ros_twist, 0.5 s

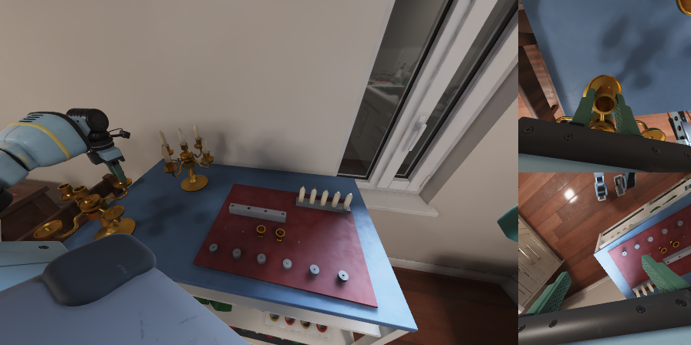R 335 -147 480, 0 0 -100, 0 100 0, 110. L 343 742 197, -3 -1 -100, -2 -100 1, 30. Base. Head 30 36. Camera 165 44 587, 70 40 -59, 50 -87 0

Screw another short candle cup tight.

right_twist: {linear: {x: 0.000, y: 0.000, z: 0.000}, angular: {x: 0.00, y: 0.00, z: 0.00}}
right_gripper: {position: 0.110}
left_twist: {linear: {x: 0.000, y: -0.001, z: -0.001}, angular: {x: -0.07, y: -0.03, z: -2.04}}
left_gripper: {position: 0.000}
cmd_vel: {linear: {x: 0.000, y: 0.000}, angular: {z: 0.000}}
head: {pan: 0.00, tilt: 0.00}
